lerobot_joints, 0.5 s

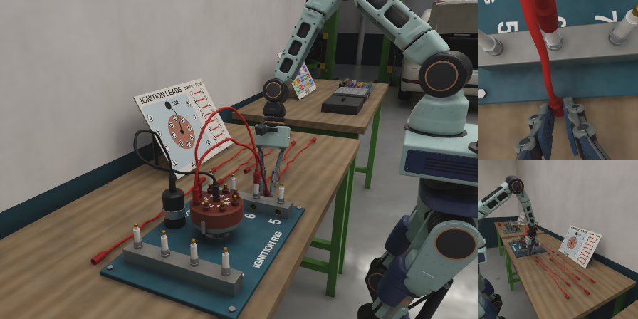R joints 13 46 26 116 2 23 -96, 439 156 859, -5 32 -95, 98 19 1, 15. Torso joints 417. Base. Camera 98 1087 1328, 39 -85 -36, -91 -42 0
{"j1.pos": 12.8, "j2.pos": 45.5, "j3.pos": 25.9, "j4.pos": 116.0, "j5.pos": 1.7, "j6.pos": 22.7, "j7.pos": -96.2, "grip.pos": 11, "t1.pos": 416.7, "forward.pos": 0.0, "left.pos": 0.0, "turn_left.pos": 0.0}

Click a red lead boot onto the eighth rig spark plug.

{"j1.pos": 17.5, "j2.pos": 37.2, "j3.pos": 31.2, "j4.pos": 112.4, "j5.pos": 8.4, "j6.pos": 35.2, "j7.pos": -98.3, "grip.pos": 0, "t1.pos": 417.5, "forward.pos": 0.1, "left.pos": -0.1, "turn_left.pos": 0.0}
